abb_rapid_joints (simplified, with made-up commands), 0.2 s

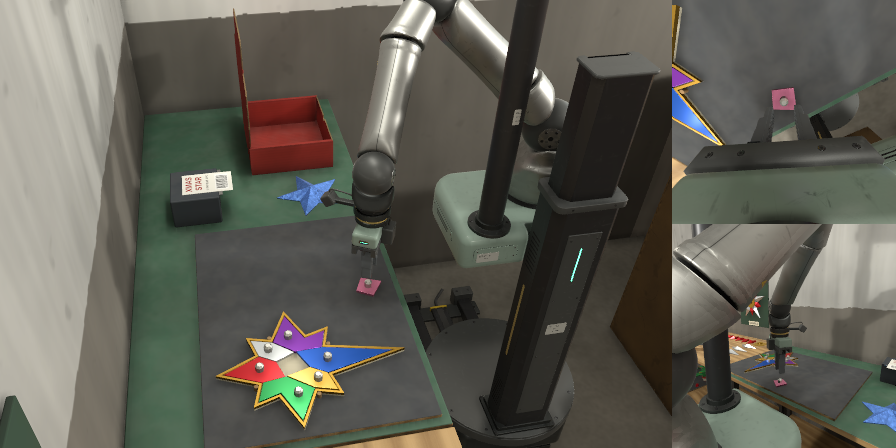R joints -68 43 56 117 -49 48 90, -125 420 72, 0 0 -100, 89 -46 0, 29. Torso joints 462. Base. Camera -1057 666 960, 76 -15 -63, -18 -98 1
MoveAbsJ [-67.6,43.0,56.2,116.5,-49.4,48.4,90.4], v10, fine, tool0;
g_MoveTo 28.5;
Set_torso [462.3];
Set_base [0.0,0.0,0.0];

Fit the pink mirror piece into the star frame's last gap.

MoveAbsJ [-69.1,44.1,54.3,116.6,-50.9,47.0,91.6], v40, fine, tool0;
